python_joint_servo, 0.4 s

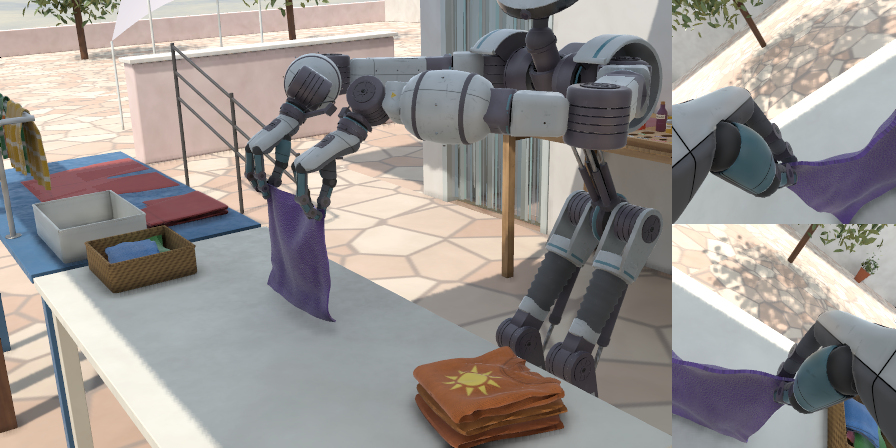R joints 118 39 -88 97 56 -71 63, 861 -101 278, 8 1 -100, 100 1 8, 0, tips 22 54 153, 29 70 156, 4 60 153. L joints 118 39 -88 97 56 -72 63, 861 114 276, 7 0 -100, -100 0 -7, 0, tips 23 -46 154, 31 -64 155, 7 -61 153. Torso joints 449. Base. Camera 1618 1519 747, -47 -83 -30, -86 51 -5
right.servo_j([2.062, 0.673, -1.535, 1.690, 0.974, -1.244, 1.100])
right.gripper.move(0.000)
right.move_thumb(0.022, 0.054, 0.153)
right.move_index(0.029, 0.070, 0.156)
right.move_middle(0.004, 0.060, 0.153)
left.servo_j([2.063, 0.687, -1.539, 1.689, 0.977, -1.250, 1.094])
left.gripper.move(0.000)
left.move_thumb(0.023, -0.046, 0.154)
left.move_index(0.031, -0.064, 0.155)
left.move_middle(0.007, -0.061, 0.153)
torso.move(0.449)
base.move(0.000, 0.000, 0.000)

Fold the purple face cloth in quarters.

right.servo_j([2.062, 0.673, -1.535, 1.689, 0.975, -1.245, 1.099])
right.move_thumb(0.026, 0.091, 0.136)
right.move_index(0.029, 0.043, 0.143)
right.move_middle(0.007, 0.049, 0.148)
left.move_thumb(0.026, -0.085, 0.136)
left.move_index(0.029, -0.037, 0.142)
left.move_middle(0.007, -0.053, 0.148)
